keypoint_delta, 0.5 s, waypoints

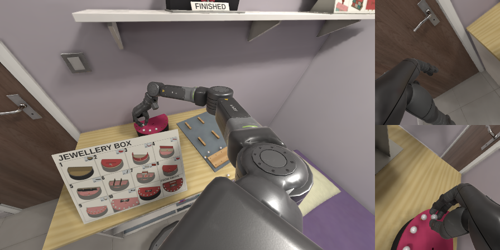R -240 495 509, -1 100 -1, -97 -1 -24, 5, tips 14 36 124, 24 57 126, 6 55 125, -10 42 59, -21 40 54. L -734 346 82, 1 100 -1, 35 -1 -94, 96, tips 15 13 123, 23 -104 125, 6 -106 126, -10 -40 66, -21 -39 59. Base. Head -47 43. Camera 627, 1 70 71, 100 -2 0

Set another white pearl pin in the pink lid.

R465525505495500501505500502t500506498i499495498m500498500r501499500l501500500 L500500499500500501500500501t500500500i500498500m500500500l500500500 B500500500
